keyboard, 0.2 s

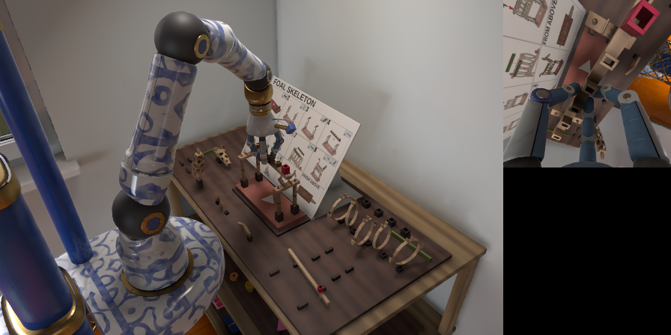R 1 638 961, 4 100 0, -89 4 -45, 15, tips 0 -20 147, 11 8 144, -10 8 145. Base. Camera 833, -3 57 82, 100 6 0

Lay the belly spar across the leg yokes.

> d1 f7 w1 q3 x15
